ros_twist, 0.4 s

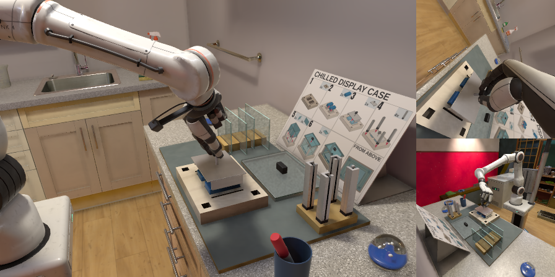R 592 -43 1054, 42 1 -91, -1 100 1, 11, tips 22 51 176, 34 83 178, 9 82 178, -14 60 79, -31 59 72. Base. Camera 333 -742 1430, 29 86 -42, 94 -35 -6

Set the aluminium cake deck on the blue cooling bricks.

twist: {linear: {x: 0.000, y: 0.000, z: -0.028}, angular: {x: 0.00, y: 0.00, z: 0.00}}
gripper: {position: 0.000}
thumb: {thumb_x: 0.000, thumb_y: 0.000, thumb_z: 0.000}
index: {index_x: 0.000, index_y: 0.000, index_z: 0.000}
middle: {middle_x: 0.000, middle_y: 0.000, middle_z: 0.000}
ring: {ring_x: 0.000, ring_y: 0.000, ring_z: 0.000}
little: {little_x: 0.000, little_y: 0.000, little_z: 0.000}
cmd_vel: {linear: {x: 0.000, y: 0.000}, angular: {z: 0.000}}
